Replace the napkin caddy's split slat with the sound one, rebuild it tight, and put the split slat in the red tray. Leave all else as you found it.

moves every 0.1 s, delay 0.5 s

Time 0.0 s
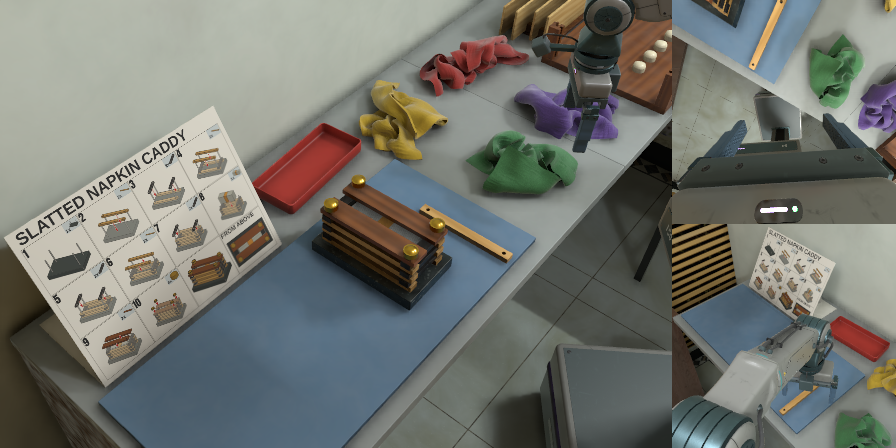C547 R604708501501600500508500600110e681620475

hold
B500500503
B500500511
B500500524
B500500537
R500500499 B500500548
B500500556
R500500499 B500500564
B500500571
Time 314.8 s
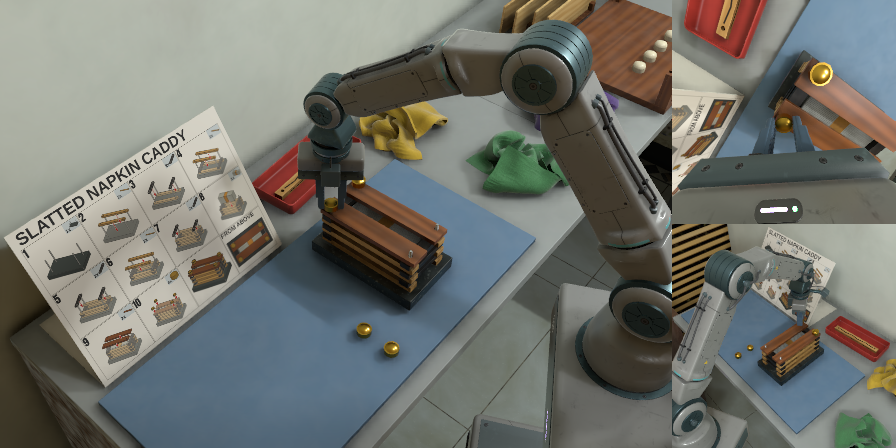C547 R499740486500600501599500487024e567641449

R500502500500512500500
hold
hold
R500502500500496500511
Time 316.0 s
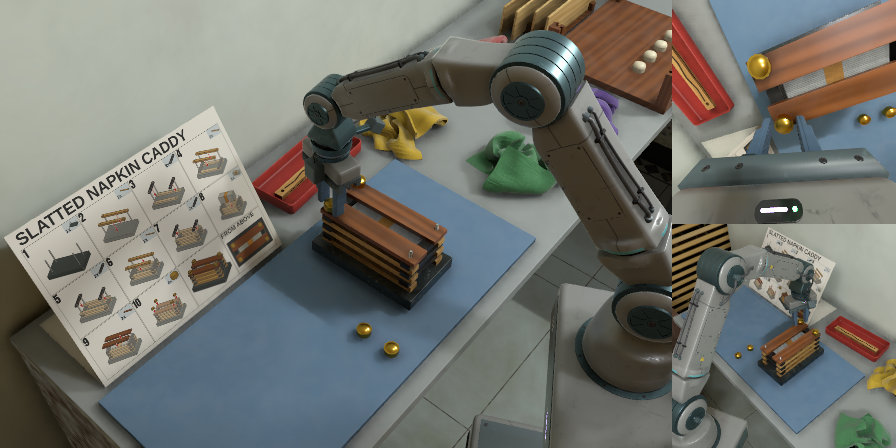C547 R499740486500600500572500431035e564641444

R500500501500443500500
R500500500501443500500
R500500500501443500500e509502516
R500499500500444500500
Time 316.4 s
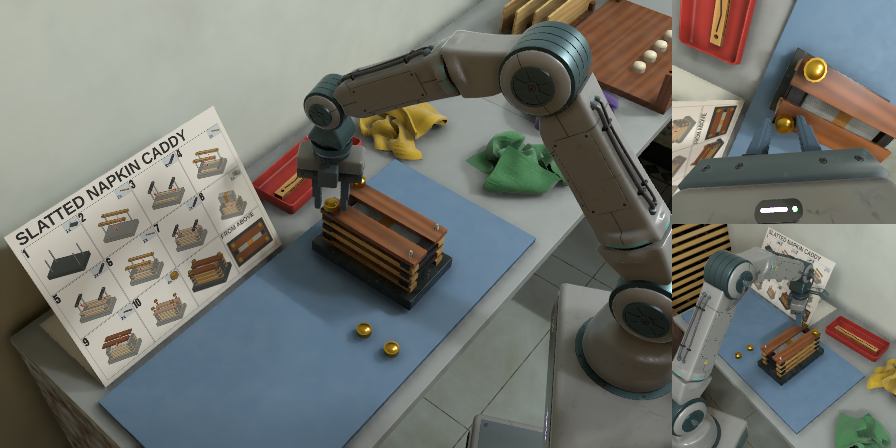C547 R499740486500600501600500497035e567641448

R500499500500444500500
R500500499500443501500
R500500499500443501500
R501500501501443500500
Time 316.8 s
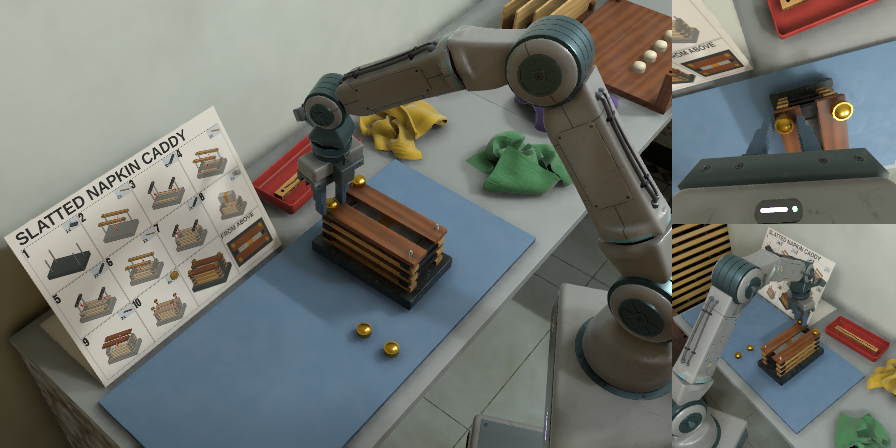C547 R499740486500600501561499579035e570642456

R500500500501443500500
R500500499500444500500e508508518
R500500500500444501500
R500500501501443501500
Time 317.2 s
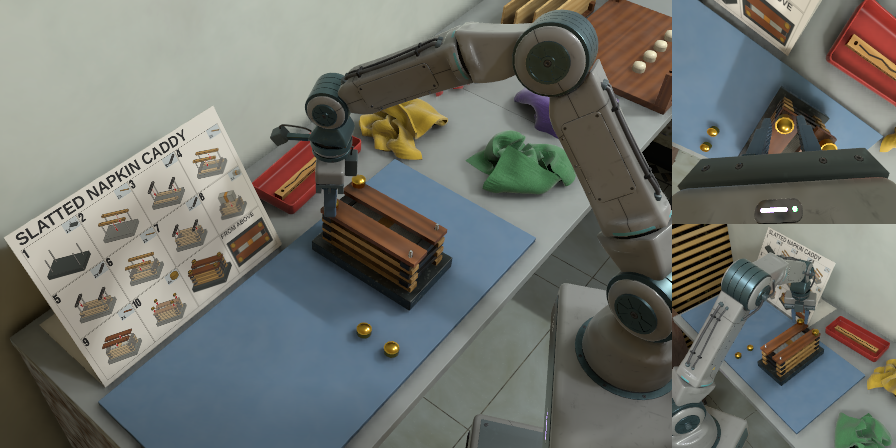C547 R499740486500600500483500598035e574643462

R500500500501443501500
R500500499501443500500
R500500500500443500500
R500500500500444500500
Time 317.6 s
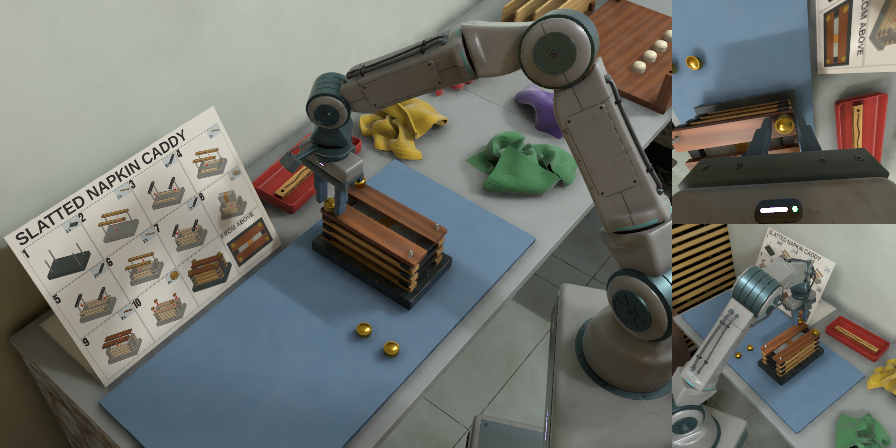C547 R499740486500600500416500554035e577646469

R500500500501444501500e508514518
R501500500501443501500
R501500500500447501500
R500499500500467500500
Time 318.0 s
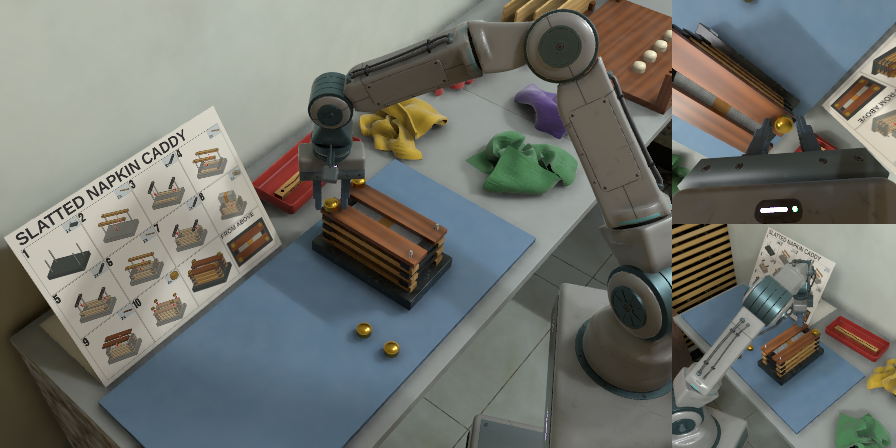C547 R499740486500600500401500483035e579649473

R500500500500487500500
R500500500
hold
R500500500500501500465
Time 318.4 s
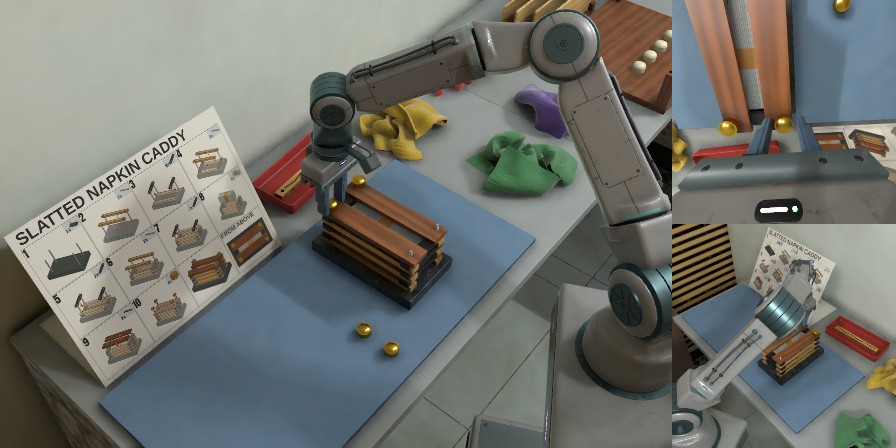C547 R499740486500600500454500411035e582656482

R500500500500505500500
R500500500500511500500
R500500500500528500500
R500500500499546499500
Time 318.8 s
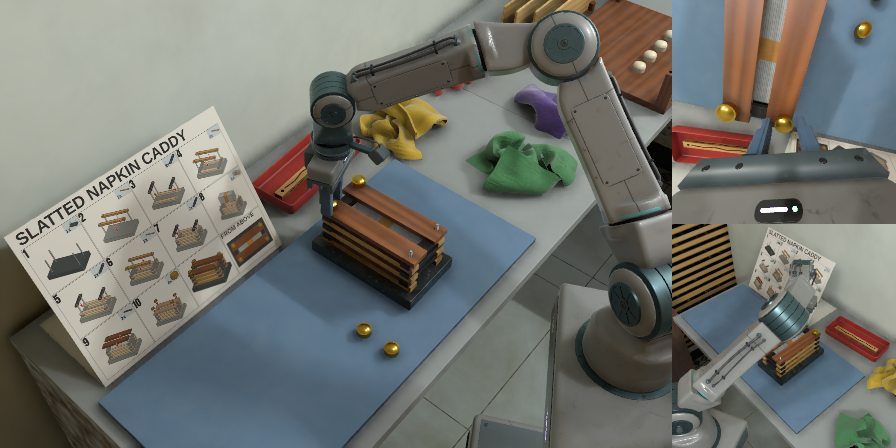C547 R499740486500600500464500407035e583657483

R500500500499555499500
R500500500499557499500e494488486
R500501500500557499500
R500501500500557499500
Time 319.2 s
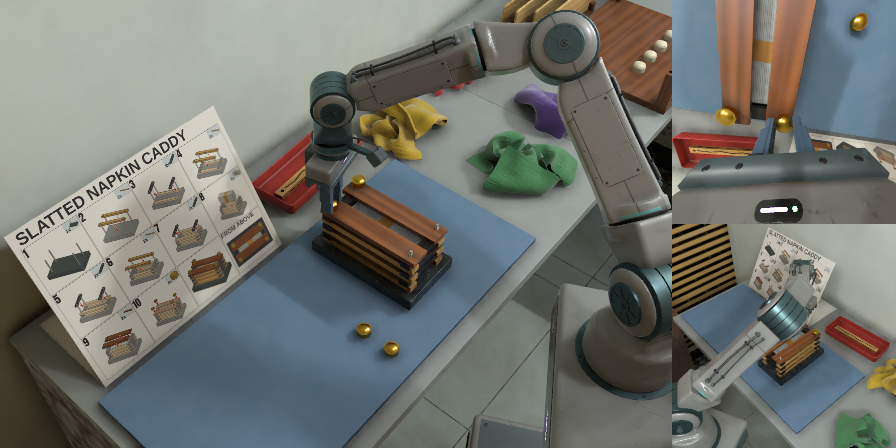C547 R499740486500600500446500416024e582655481

R500501500499556499500
R500501500499556499500
R500501500499557499500e493494486
R500501500499557499500
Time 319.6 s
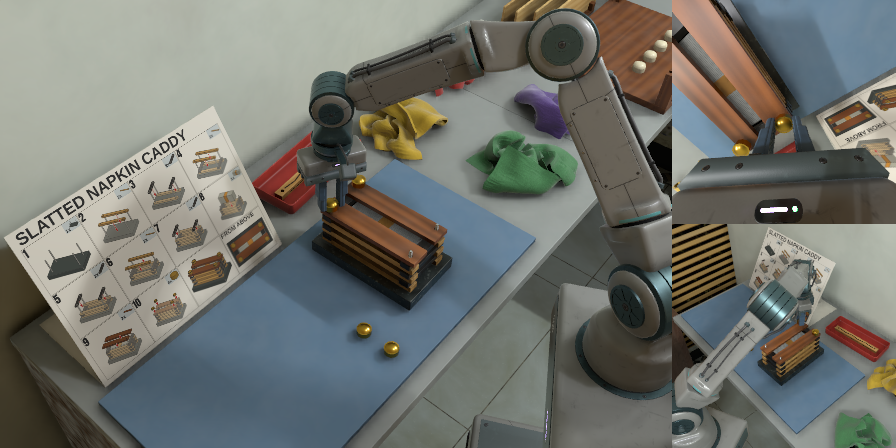C547 R499740486500600499404500472024e580651476

R500501500499556499500
R500501500499556499500
R500501500499557499500
R500501500499557499500
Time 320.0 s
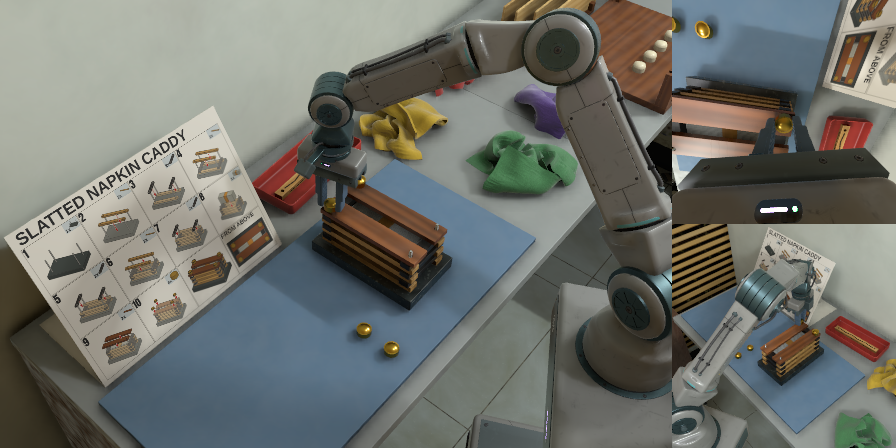C547 R499740486499600500421499561024e577645468

R500501500499557499500
R500501500499556500500e493498490
R500501500499556500500
R500501500499557500500
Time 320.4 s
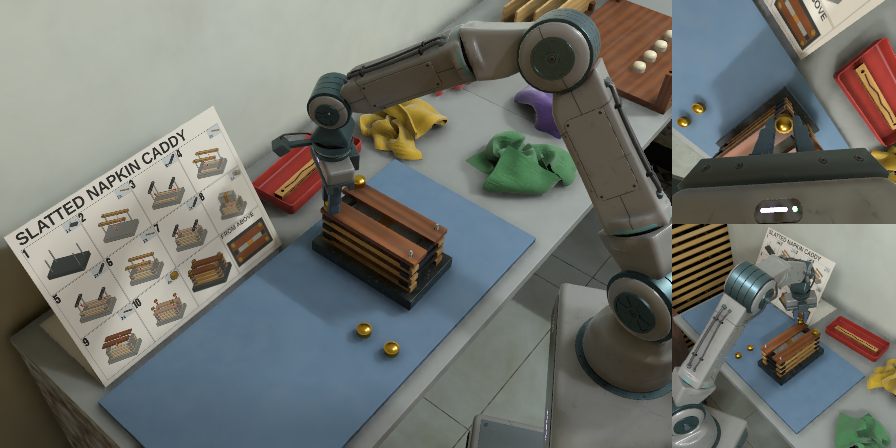C547 R499740486499600501491499600024e573643461

R500501500499557500500
R500502500499557500500
R500502500499557500500
R500502500499553500500
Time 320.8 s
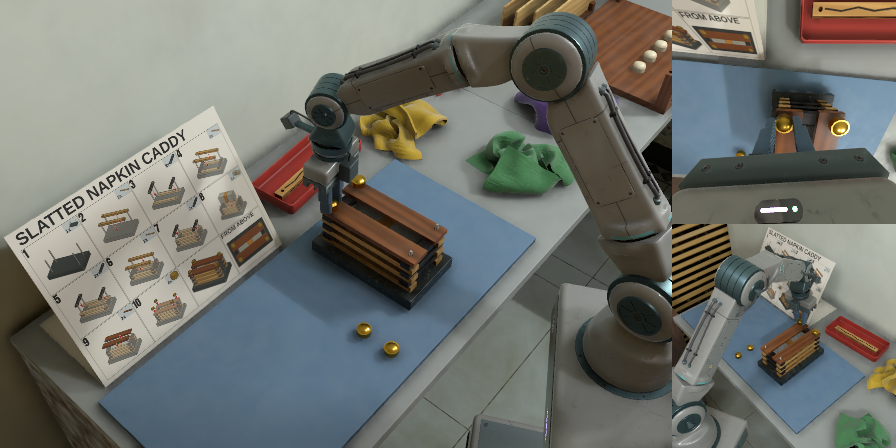C547 R499740486500600501567499574024e570641455

R500502500499534500500
hold
R500501500500503500500
hold
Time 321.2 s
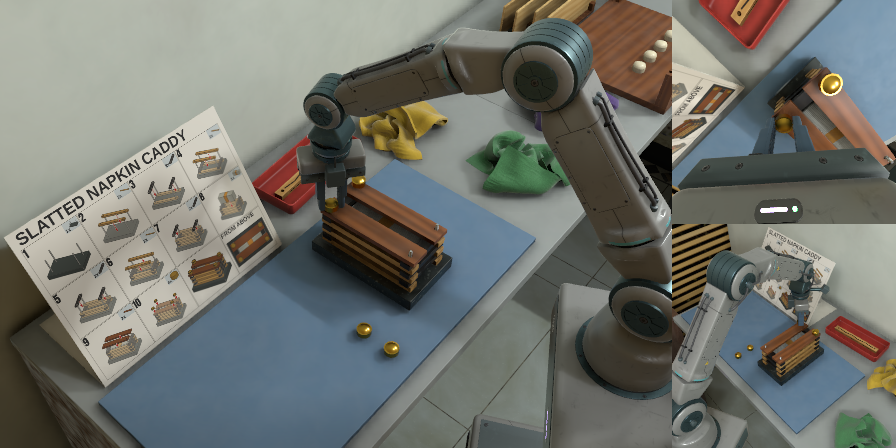C547 R499740486500600501599499510024e568641450

hold
R500502500500515500500
R500502500500527500500e498501498
R500502500500521500500
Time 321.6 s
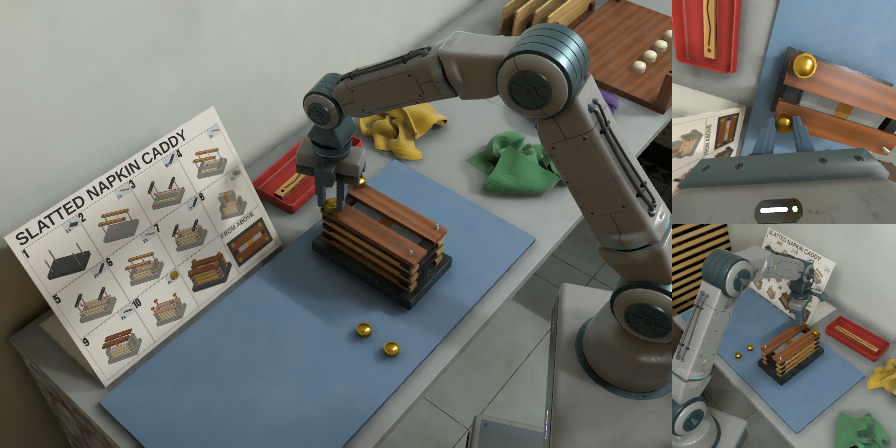C547 R499740486500600500596500470024e565641447

hold
hold
hold
R500502500500501500518
